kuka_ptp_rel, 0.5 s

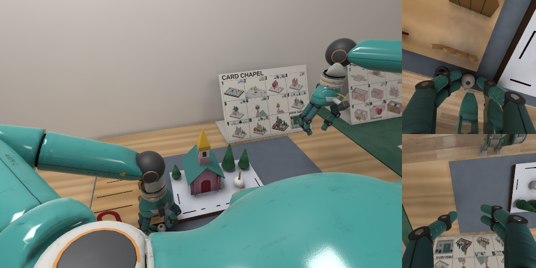R joints 92 87 -76 109 103 -87 -46, 426 -335 1022, 0 0 -100, 3 100 0, 42, tips 0 -30 145, 12 29 147, -12 29 147. L joints 94 67 -104 133 -104 62 13, 315 193 850, 0 0 -100, 26 -96 0, 28, tips 0 23 145, 12 -22 147, -12 -22 146. Torso joints 478. Base. Camera -69 156 1429, 80 -18 -58, -24 -97 -3

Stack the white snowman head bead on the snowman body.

R: GRIP(41.9)
L: PTP_REL {A1 -0.24, A2 -0.15, A3 -0.06, A4 -0.16, A5 -0.26, A6 -0.10, A7 0.05}
L: GRIP(19.8)
L: SET_thumb({thumb_x 0.0, thumb_y -3.5, thumb_z 1.0})
L: SET_index({index_x 0.0, index_y 3.7, index_z 0.0})
L: SET_middle({middle_x 0.0, middle_y 3.9, middle_z 0.9})
